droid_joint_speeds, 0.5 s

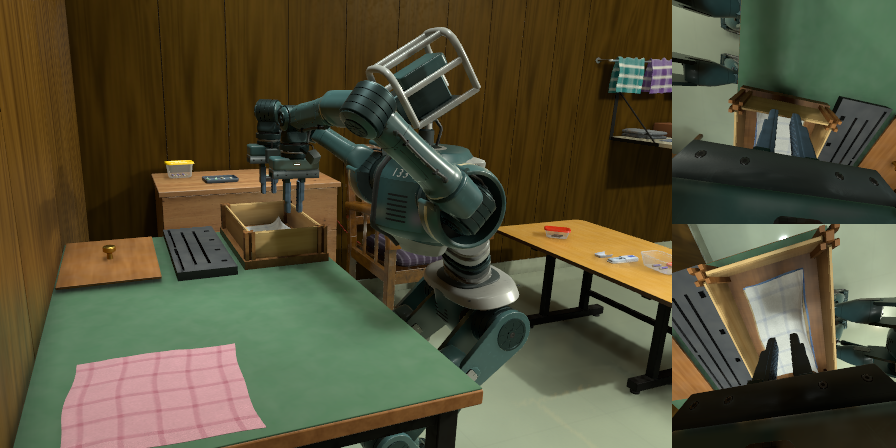R joints 134 64 -108 119 -64 100 -37, 355 -271 151, 2 1 -100, -100 -2 -2, 18. L joints 131 5 -103 96 -50 80 -7, 345 -55 149, 2 0 -100, 100 2 2, 18. Torso joints 218. Base. Camera 692 1186 458, -33 -91 -26, -94 34 2

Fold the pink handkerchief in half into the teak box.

[-0.06, -0.45, -0.02, -0.22, 0.09, -0.17, 0.14, 0.86, -0.03, 0.32, -0.07, 0.08, -0.07, 0.10, -0.21, 0.86, -0.001, 0.000, 0.000, 0.000]
